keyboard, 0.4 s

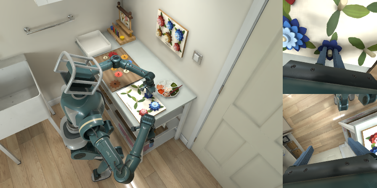R 56 1153 569, -1 100 0, -40 -1 92, 110. L 84 1294 1023, 0 100 0, -55 0 84, 21. Base. Camera 1335, 2 78 62, 100 -2 0

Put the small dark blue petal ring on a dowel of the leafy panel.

L> f4 x5
